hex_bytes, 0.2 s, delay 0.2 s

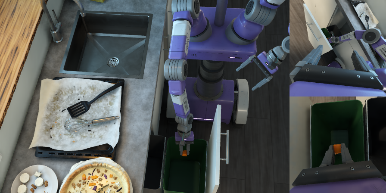R 92 1774 680, 1 88 -47, -100 0 -2, 25. L 351 1267 812, -70 68 -24, -59 -35 73, 94. Camera 2164, -6 86 50, 100 7 0

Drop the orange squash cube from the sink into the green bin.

7F47F78368047F580075D800800800800800800000
